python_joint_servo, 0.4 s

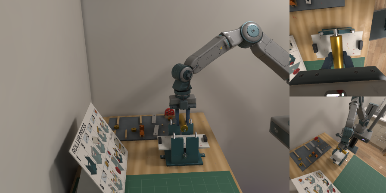R joints 31 45 45 84 147 -64 116, 640 -29 173, 0 2 -100, -99 11 0, 31. Torso joints 520. Base. Camera 941 1141 753, -11 -93 -35, -99 13 -4
arm.servo_j([0.539, 0.793, 0.781, 1.462, 2.574, -1.125, 2.016])
arm.gripper.move(0.031)
torso.move(0.520)
base.move(0.000, 0.000, 0.000)

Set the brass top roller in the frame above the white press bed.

arm.servo_j([0.534, 0.798, 0.778, 1.471, 2.572, -1.112, 2.024])
arm.gripper.move(0.020)
